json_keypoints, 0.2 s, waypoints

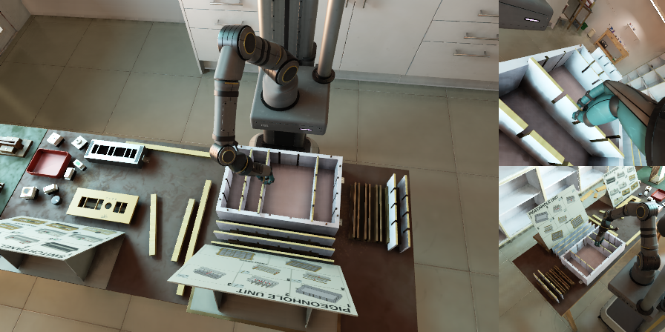R 413 -11 82, -1 4 -100, -4 100 4, 0, tips 12 34 104, 18 46 105, 2 46 105. Base. Camera 877 96 1079, -45 -15 -88, -17 98 -8
{"arm": {"points": [414.3, -15.5, 202.3, 413.6, -21.0, 82.0, 412.8, -1.0, 82.7], "thumb": [12.1, 34.2, 103.9], "index": [17.7, 46.4, 104.7], "middle": [1.5, 46.1, 104.7]}, "base": [0.0, 0.0, 0.000]}

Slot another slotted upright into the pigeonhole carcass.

{"arm": {"points": [414.0, -15.2, 192.2, 413.5, -21.0, 72.0, 412.7, -1.0, 72.7], "thumb": [16.2, 66.2, 84.9], "index": [15.9, 24.0, 92.2], "middle": [4.6, 31.9, 96.6]}}
